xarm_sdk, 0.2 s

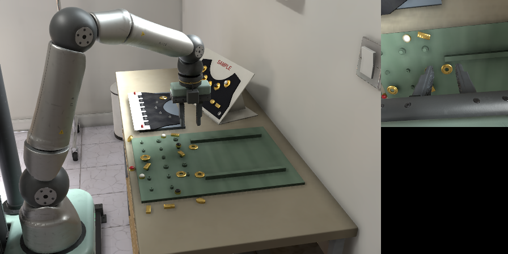R 443 211 81, 0 0 -100, 100 0 0, 37. Camera 213 -959 671, 17 87 -45, 98 -19 0
arm.set_servo_cartesian([442.5, 210.6, 80.6, 179.8, -0.1, 89.9])
arm.set_gripper_position(287)

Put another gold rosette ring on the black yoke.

arm.set_servo_cartesian([446.2, 183.3, 68.6, 179.9, 0.2, 89.9])
